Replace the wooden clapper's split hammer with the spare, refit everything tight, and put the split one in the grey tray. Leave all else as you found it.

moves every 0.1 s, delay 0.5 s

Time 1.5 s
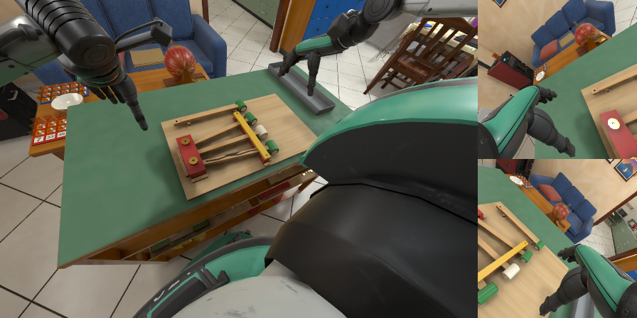C557 R551563360500600500439500580096t515488623i521606624m504606625r487607622l472604602e611496273 L446567322500600500561500421096t515512623i521394624m504394625r487393622l472396602e405536239 E462550

hold
B499498498
B496491494
R501500500 B492483488
B489475482
B486469477
B483463474
B482461471
B482460470
B482461471
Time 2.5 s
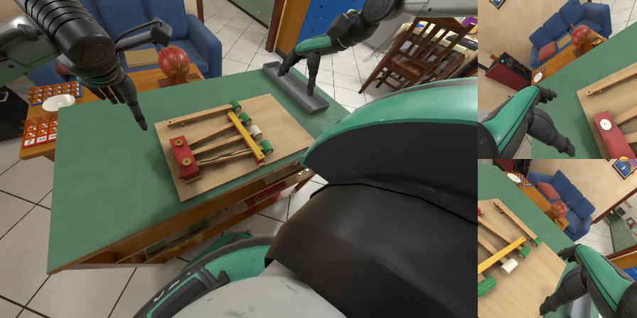C557 R551562360500600500439500580096t515488623i521606624m504606625r487607622l472604602e612496273 L446568322500600500561499421096t515512623i521394624m504394625r487393622l472396602e406536239 E462550

B483463474
B486469477
B489475482
B492483488
B496492494
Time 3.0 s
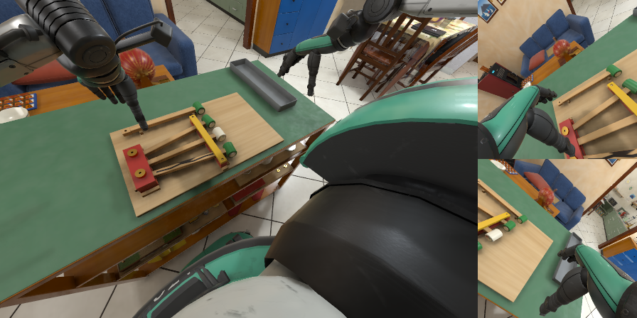C557 R551563360500600500439500580096t515488623i521606624m504606625r487607622l472604602e611496273 L446568322500600499561500421096t515512623i521394624m504394625r487393622l472396602e405536239 E462550

hold
hold
hold
hold
L502499500
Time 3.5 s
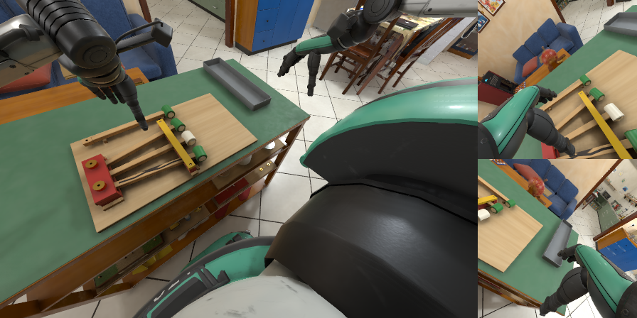C557 R551563360499600500439500580096t515488623i521606624m504606625r487607622l472604602e610496273 L446567322500600499561500421096t515512623i521394624m504394625r487393622l472396602e404536239 E462550

hold
hold
E501500
E514494
E542482
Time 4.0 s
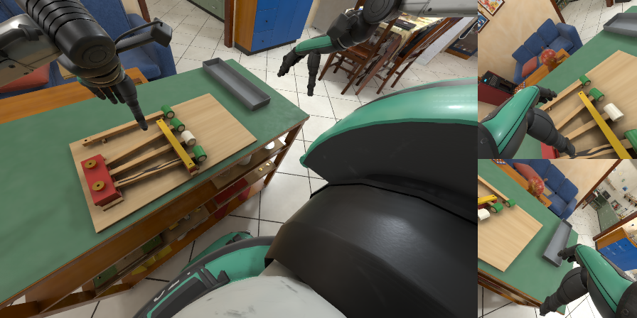C557 R551563360500600500439500580096t515488623i521606624m504606625r487607622l472604602e611496273 L446567322500600499561500421096t515512623i521394624m504394625r487393622l472396602e405536239 E462550

E574467
E597457
E599456
E580464
hold
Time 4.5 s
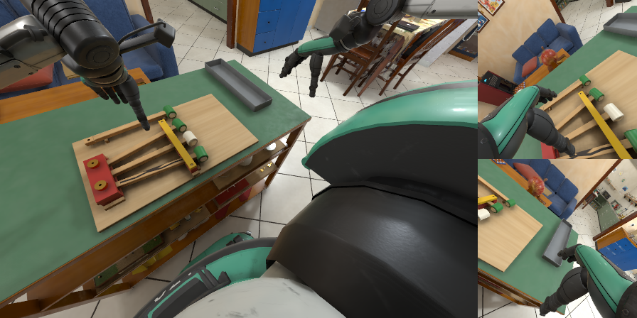C556 R558563357500600500444500583096t515488623i521606624m504606625r487607622l472604602e613496267 L451568324500600499557500418096t515512623i521394624m504394625r487393622l472396602e406537244 E465549

hold
hold
hold
hold
hold
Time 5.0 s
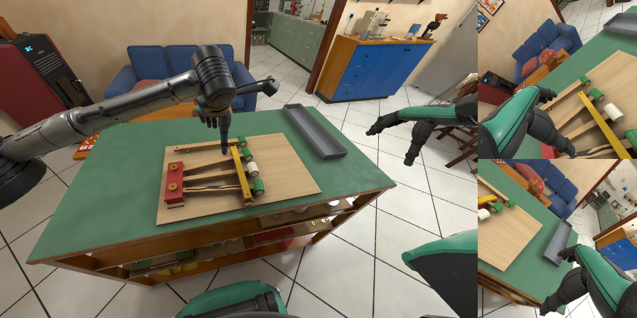C546 R609567318500600500484500599096t515488623i521606624m504606625r487607622l472604602e620500213 L498572334500600500516500401096t515512623i521394624m504394625r487393622l472396602e423541281 E490538

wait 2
Ri501500500r500495501
Rm501500500r500472499l501485506
Ri502500500m502500500r501440477l505454502
Rr502443452l507438477
Rr505469448l506455454
Rr502494470l504484459
Rr500499493l500499480
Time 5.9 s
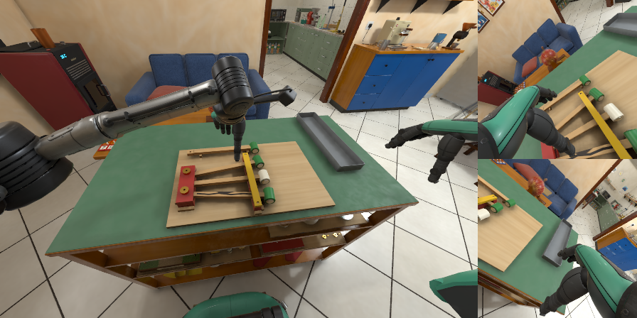C546 R611568315500600500487500599096t515488623i522605624m504606625r487603622l472604603e620501209 L501572334500600500513500401096t515512623i521394624m504394625r487393622l472396602e424541282 E492537

Rr500500498l501500497
Rr500500498l501500497
Li501500500r500505501
Rl500500498 Lm501500500r500528499l501515506
Rl500500499 Li502500500m502500500r501560477l505546502
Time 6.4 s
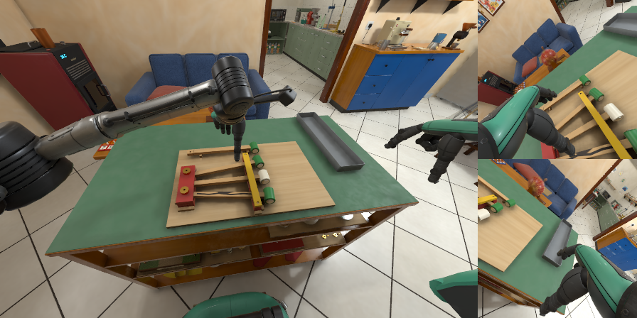C546 R611568315500600500487500599096t515488623i523606624m506606625r490540568l478539563e620501209 L501572334500600500513500401096t515512623i521394624m504394625r487393622l472396602e424541283 E492537

Lr502557452l507562477
Lr505531448l506545454
Lr502506469l504516459
Lr500500490l501501481
Lr500500498l501500497
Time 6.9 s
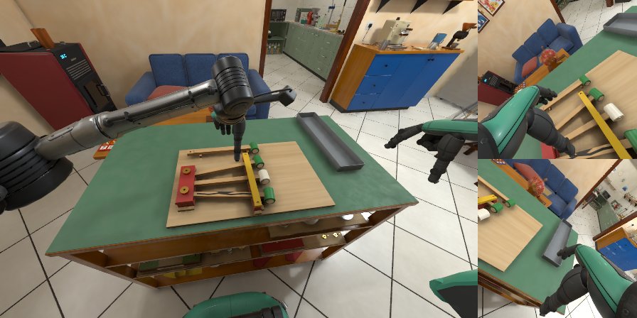C546 R611568315500600500487500599096t515488623i523606624m506606625r490540567l479539560e620501209 L501572334500600500513500401096t515512623i522394624m505394625r487414622l473406607e424541283 E492537

L497502499500502500500t500496501i500507501m500504500l500500497
L491506495500505500500t500490501i500513501m500510500r500500499
L482512491501510500500t500489501i501514501m500512500
L470520486501517500500t500487500i501511500m500512500
L462526483501522499500t500488500i500511500m500512500
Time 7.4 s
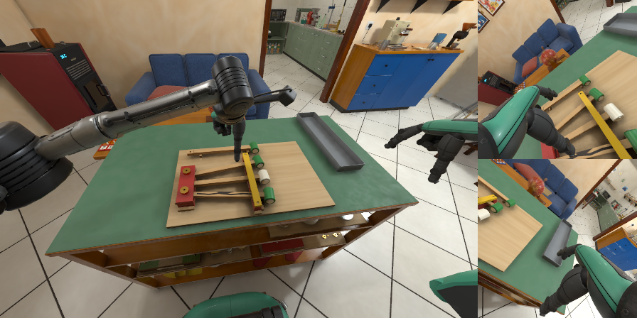C546 R611568315500600500487500599096t515488623i523606624m506606625r490540567l479539559e620501209 L501572334500600500513500401096t515512623i523394624m506394625r490460567l479461562e424541283 E492537

L458528481501524499500t500488500i500511500m500512500
L457529480501524499500t500487500i500511500m500512500e447507452
L458529479501524499500t500489500i500510500m500512500
L460528481501523499500t500491500i500505500m500505500
L464525484501521500500t500498500i500503500m500505500
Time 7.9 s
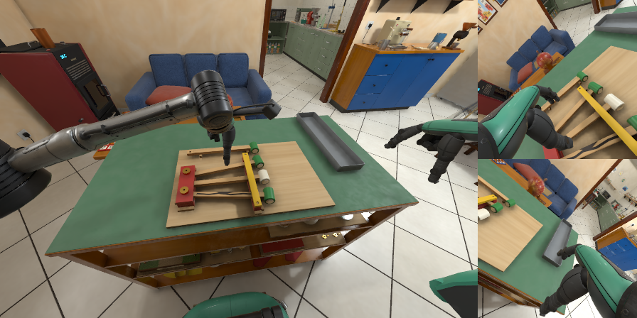C546 R611568315500600500487500599096t515488623i523606624m506606625r490540567l479539559e620501209 L492579329500600501494501400072t515497624i524412626m506408625r490460566l478461560e407547273 E492537

L470520487501517500500t500498500
L479514490501512499500t500498500i500503500
L487509494500507499500t499500500i500501500
L494504498t500499500
Li500499500
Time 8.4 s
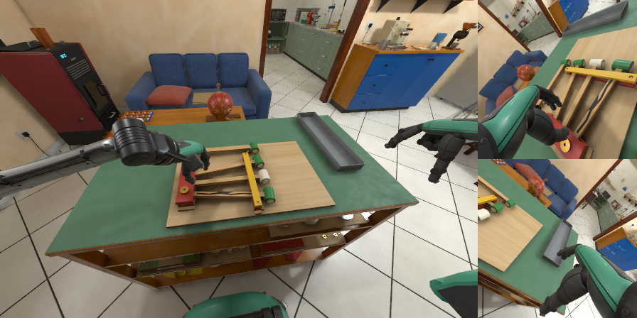C546 R611567315500600500487500599096t515488623i523606624m506606625r490540567l479539559e620501209 L470594319502600503453503412040t515481624i524426626m506424625r490460566l478461560e385549248 E492537

hold
hold
hold
R498501501500499500500
R494503503499497500500
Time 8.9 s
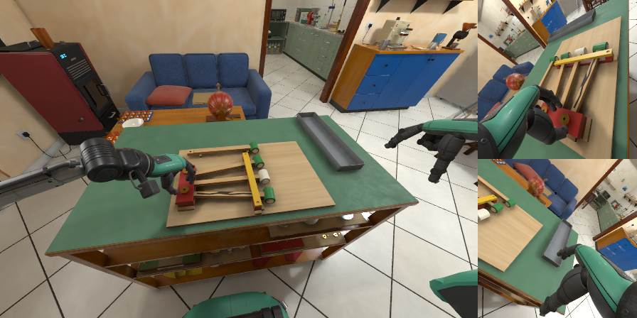C546 R611567315500600500487500599096t515488623i523606624m506606625r490540567l479539559e620501209 L462599316503600503440505420037t515480624i524428626m506427625r490460566l478461560e381548240 E492537

R489506505498494500500
R485508507497491500500e510512513
R480510509497489500500e512517517
R475512510497487500500e513521521
R470514511497484500500
R466513512497482500500
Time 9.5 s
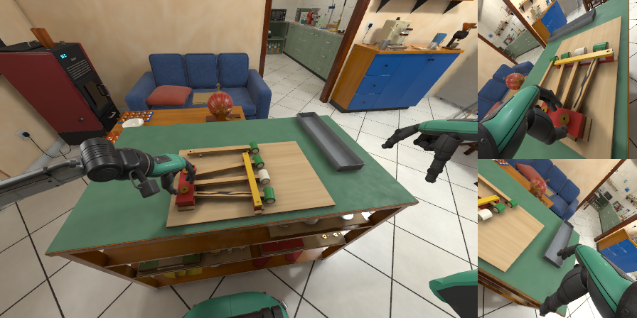C546 R609569316500600499483501598096t515488623i523606624m506606625r490540567l479539559e621502212 L462599316503600503440505420037t515479624i524428626m506427625r490460566l478461560e381548240 E492537

R461514512497480501500e510529534
R458513512497479501500e509535535
R455512511498477501500
R453511510499477501500
R450509509500476501500
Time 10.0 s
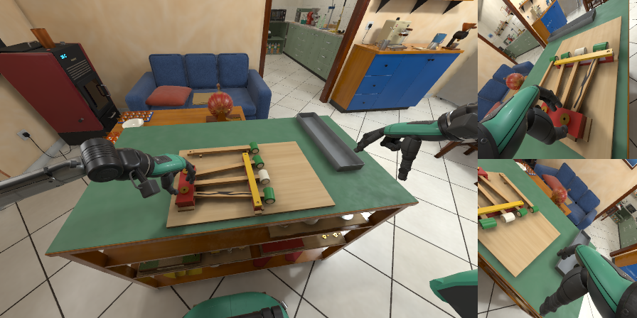C546 R593576322502600492454508589096t515488623i523606624m506606625r490540567l479539559e627512224 L462600316503600503440504420037t515479624i524428626m506427625r490460566l478461560e381548240 E492537

R449506507500476502500
R449504505501476502500
R450503503502477502500
R450501502502478503500e478537536
R452499500502479504500e474537534
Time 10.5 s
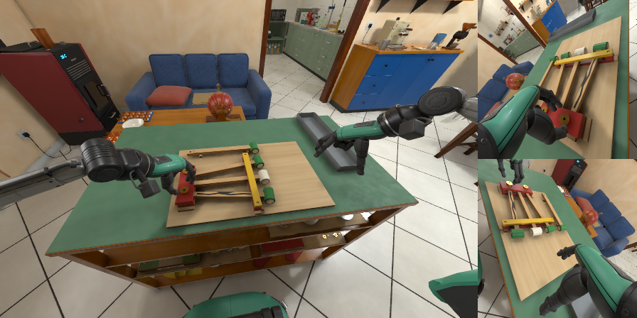C546 R571582327504599490425509565096t515488623i523606624m506606625r490540567l479539559e629532245 L462600316503600503440504420037t515479624i524428626m506427625r490460566l478461560e381548240 E492537

R455497498502480504500e471534531
R458496496503481503500e470529527
R461495496503483503500e470526524
R465495495502485503500e471522520
R470494495502486503500e473519516
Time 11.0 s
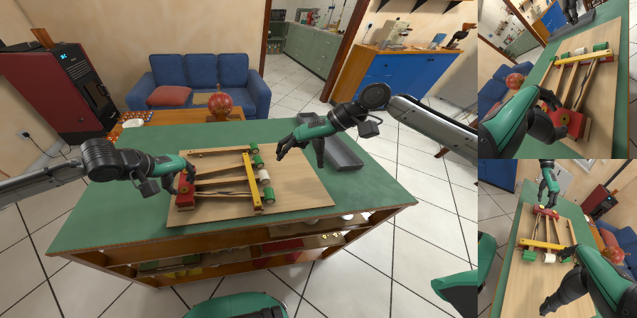C546 R545583329502600494404504529096t515488623i523606624m506606625r490540567l479539559e619552265 L463600316503600503440504420037t515479624i524428626m506427625r490460566l478461560e381548240 E492537

R475494495502488503500e476515513
R479496495501491503500e480513510
R484496496501493502500e484510507
R489496497501495502500e488506505
R494498498
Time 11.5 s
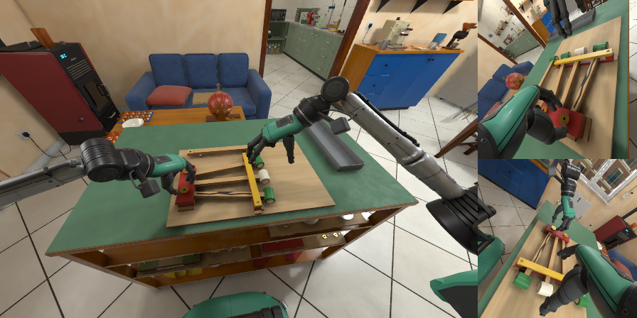C546 R525581327498600498400498498096t515488623i523606624m506606625r490540567l479539559e603565277 L463600316503600503440505420037t515479624i524428626m506427625r490460566l478461560e381548240 E492537

R498500499500499500500
hold
hold
R500507500t500503501i500494501m500497500
R500517500t500509501i500488501m500491500
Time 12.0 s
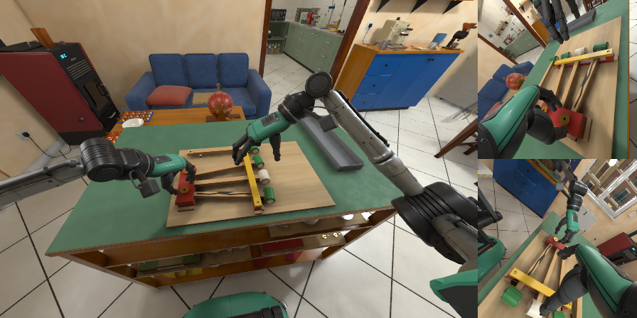C546 R517579325495600499401495486096t515488623i523606624m506606625r490540567l479539559e596569280 L463599316503600503440505420037t515479624i524428626m506427625r490460566l478461560e381548240 E492537

R500529499t500512501i501486501m500488500
R500537499t500512500i501488500m500488500
R500538500501500501500t500511500i500489500m500488500
R501534500t500512500i500489500m500488500
R501525500t500514500i500489500m500488500
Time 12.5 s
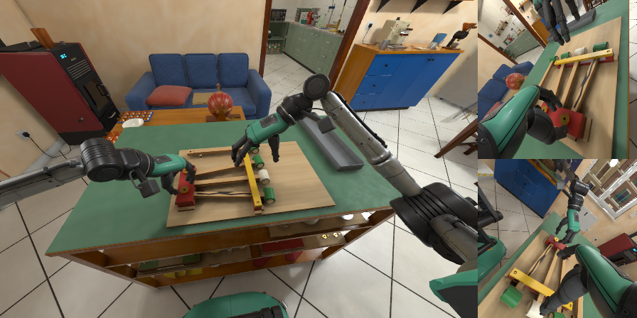C546 R517583325495600499401495486094t515492624i523598625m506602625r490540567l479539559e596570279 L463599316503600503440505420037t515479624i524428626m506427625r490460566l478461560e381548240 E492537

R500516500t500512500i500488500m501488500
R500508500t500510500i500495500m501489500
Rt500502500i500496500m500495500
Rt500502500i500498500m500496500
Rt500499500i500499500m500499500
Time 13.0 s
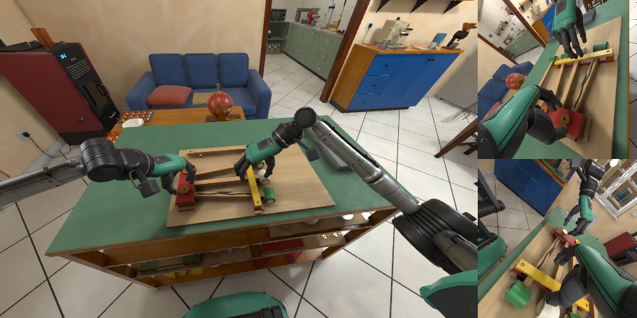C546 R517600325494600500401494486054t515512624i524579626m506582625r490540567l479539559e597576274 L463599316503600503440504420037t515479624i524428626m506427625r490460566l478461560e381548240 E492537

Rt500505499i500497499m500497499r500500499
Rt500502500i500499500m500499500
R500499500t500503500i500498500m500499500
Rt500506499i499497499m500497499r500501498l500501499
Rt500501500i500501500m500501500r500500501l500500501
Rr500500501l500500501
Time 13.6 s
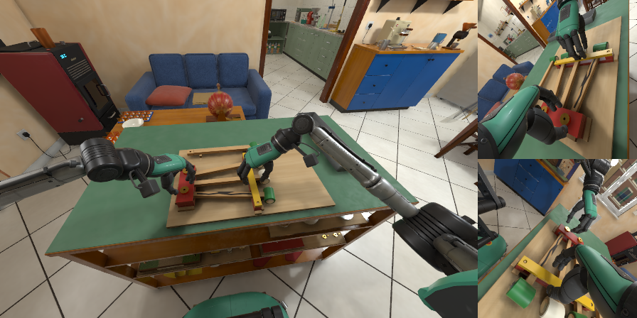C546 R517602325494600500401494486037t515519624i524571626m507572625r490540566l479539559e597577273 L463599316503600503440504420037t515479624i524428626m506427625r490460566l478461560e381548240 E492537

Rm500502501
hold
R500501499 L500500500500505500500
R500505499499500499500 L500500500500514500500
R500508500 L500500500500525501500
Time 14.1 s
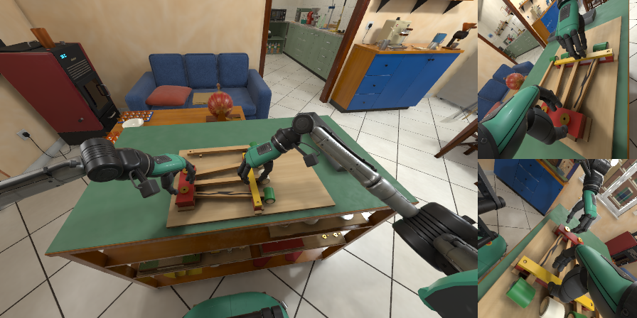C546 R517602325494600500401494486031t515524624i524570625m506571625r490540566l479539560e597576273 L463599316503600503440504420037t515479624i524428626m506427625r490460566l478461560e381548240 E492537

R500509500 L500499500500535501500
R500509500 L500499500500543500500
R501508500 L500500500500549499500
R500507500 L500500500500554499500e521507534
R500505500 L501499500500557500500
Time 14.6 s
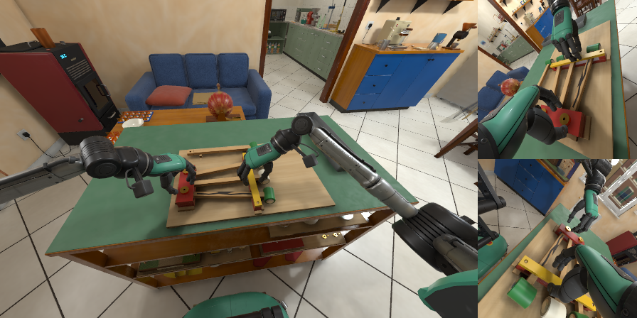C546 R517604325495600499401495486033t515523624i524571625m506571625r490540566l479539560e597577273 L462600316503600502426504433037t515479624i524428626m506427625r490460566l478461560e381548241 E492537

L501499500500559500500
L501500500500559500500
L501499500500557501500e541497541
L501499499500551501500
L500499499500542501500
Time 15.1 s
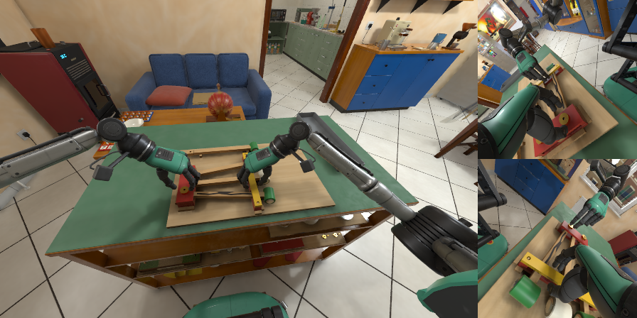C546 R517608325495600499401495486033t515523624i524571625m506571625r490540566l479539560e597578272 L462600316505600499401505516037t515479624i524428626m506427625r490460566l478461560e390551255 E492537

L500500499500530502500e522490517
L500500500500520502500e514486512
L499500500500511501500
hold
R500499500
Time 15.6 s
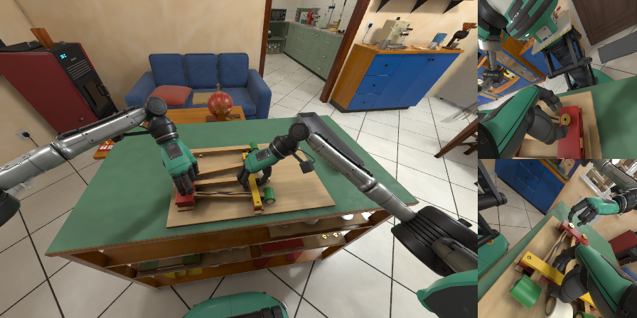C546 R517608325495600499401495486033t515523624i524571625m506571625r490540566l479539560e597578272 L463599315504600496461506592037t515479624i524428626m506427625r490460566l478461560e408551273 E492537

hold
Rt500503500i500497500m500497500
Rt500508500i500492500m500491500 L499503501500500501500e501497501
Rt500507500m500493500 L498506502500500502500e502495502
Rt500505499i500498499m500498499r500500499l500500499 L498508502e502496502
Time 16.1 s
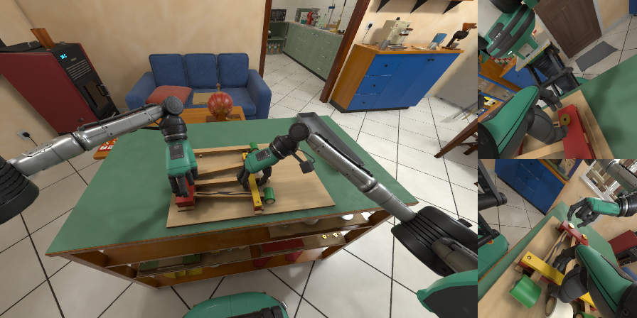C546 R517608325495600499401495486033t515523624i524571625m506571625r490540566l479539560e597578272 L463600315502600495473505596037t515479624i524428626m506427625r490460566l478461560e412547276 E492537

Rt501508498i499497499m500497498r500500497l501500497 L499509501e501498501
Rt501511496i499495498m499495497 L500508500
Rt501510497r500500497l501501497 L500507500
Ri499494499r500500497l501500497 L500505500
Rm500495499l500500498
Rr500500497l500500498
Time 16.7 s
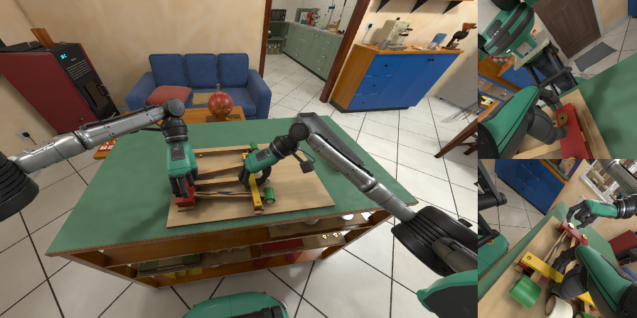C546 R517608325495600499401495486020t515530624i524565625m507565625r490540566l478539559e597578272 L462602316500600495473505596037t515479624i524428626m506427625r490460566l478461560e413546277 E492537

Rt500510498l500500498
R500499500m500494498r500500497l500501498
hold
Lt500497500i500504500m500503500
Rm500495498r499501499l500501499 Lt500492500i500506500m500508500
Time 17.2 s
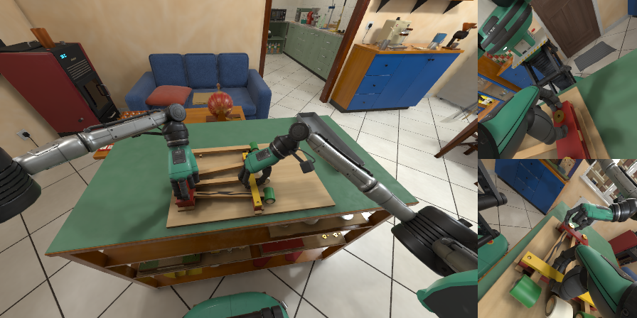C546 R517608325495600499401495486018t515531623i523564625m506564625r491540561l479539555e597578272 L462605316500600495473505596037t515479624i524428626m506427625r490460566l478461560e413546277 E492537

Lt500489500i500506500m500510500
L500499499500496500500t500495500i500506500m500505500
Rr500501499l500501499 L500499499500492500500t500496500i500505500m500501500
L500500500500485500500t501491498i499505499m500505498r500500499l501500499
L500500500500479500500t502481494i499508497m500510496r500500497l501500497
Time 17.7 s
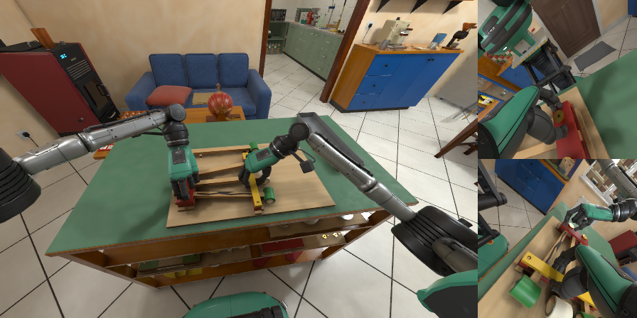C546 R517608325495600499401495486018t515531624i523564625m506564625r491540558l479540552e597578272 L462605316500600495473505596033t515478624i524430626m506429625r490460566l478461560e413546277 E492537

Rr500502499 L500500499500476500500t502481493m500511495
L500499499501476500500t502483494i499509497m500511496r500500497l501500497e481499487
L500499499500477499500r500500497l501499497
L500499500500478499500t502481494m499512496r500500497
L500499500500486500500r500500497l500500498
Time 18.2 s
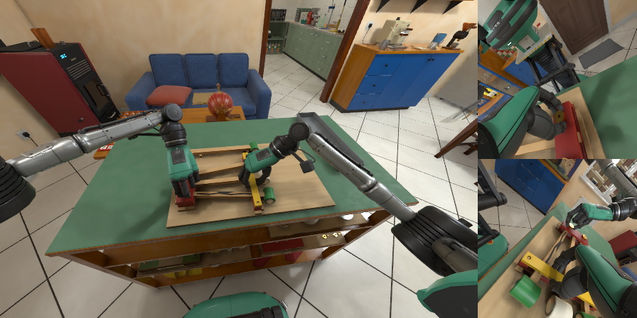C546 R517608325495600499401495486018t515531624i523564625m507564625r490541556l478542551e597578272 L462605316501600495458505591019t515470625i524437626m506435626r490460565l479461559e409547274 E492537

Lr500500497l500500498
hold
Lt501482494i498507498m500510496r499499498l500499498
L500499500500498499500t501484495
L500499500500492500500t501485496i499506499m500509497l500499499
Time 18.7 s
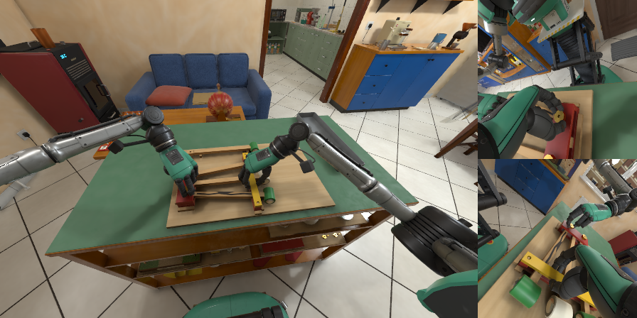C546 R517608325495600499401495486018t515531624i523564625m507564625r490543556l478542551e597578272 L462605316503600496425505566018t515469624i524438625m506436625r490460560l479460554e401548268 E492537

L500499500500484500500t501486496r500499499l500499499
L500499499501473500500t501487496i499506498m500508497e480497481
L500500499501463500500t501488497i499505498r500499499
L500500499500453500500r500498499
L500500499500446500500t501487497e471492462
